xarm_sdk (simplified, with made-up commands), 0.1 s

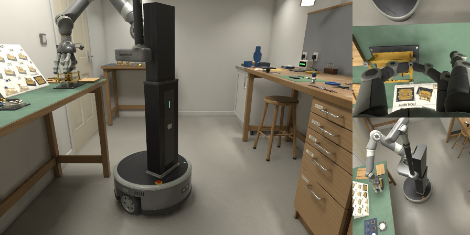R 331 375 990, -2 3 -100, -48 88 4, 8, tips 0 -18 158, 30 103 173, 0 13 160, -30 101 173. Base. Camera -1026 1202 1130, 53 -79 -30, -83 -56 0
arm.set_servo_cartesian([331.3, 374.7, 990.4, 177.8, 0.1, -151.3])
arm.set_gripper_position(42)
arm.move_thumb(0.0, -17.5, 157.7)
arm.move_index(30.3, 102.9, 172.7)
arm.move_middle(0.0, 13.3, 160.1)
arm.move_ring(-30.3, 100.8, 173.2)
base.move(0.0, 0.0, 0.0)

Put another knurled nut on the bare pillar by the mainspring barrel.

arm.set_servo_cartesian([331.5, 375.9, 980.2, 177.8, 0.1, -151.3])
arm.set_gripper_position(0)
arm.move_thumb(0.0, -15.2, 156.5)
arm.move_index(30.3, 102.5, 172.9)
arm.move_middle(0.0, 8.3, 157.9)
